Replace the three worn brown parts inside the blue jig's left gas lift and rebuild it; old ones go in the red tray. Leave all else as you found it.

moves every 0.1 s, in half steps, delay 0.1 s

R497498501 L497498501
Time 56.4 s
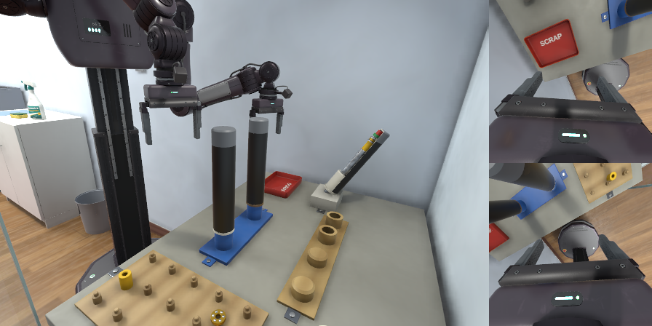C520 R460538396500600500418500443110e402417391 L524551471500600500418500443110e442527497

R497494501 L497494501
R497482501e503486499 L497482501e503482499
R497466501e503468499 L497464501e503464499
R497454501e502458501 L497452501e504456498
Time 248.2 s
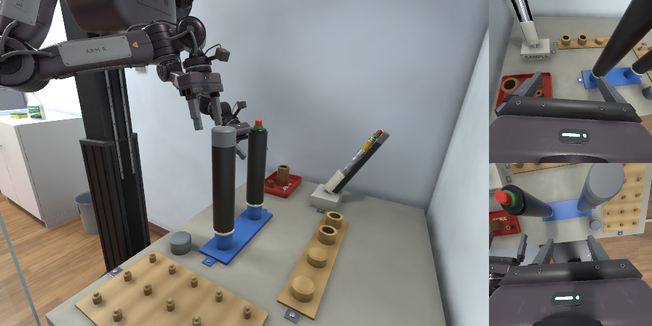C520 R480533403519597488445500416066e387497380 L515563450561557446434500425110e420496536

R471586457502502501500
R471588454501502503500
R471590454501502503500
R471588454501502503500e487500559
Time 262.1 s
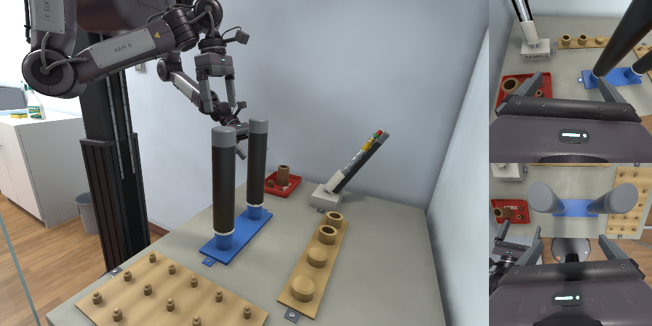C520 R488520412515599493457500409110e402502389 L515563450561557446434500425110e420496536

done
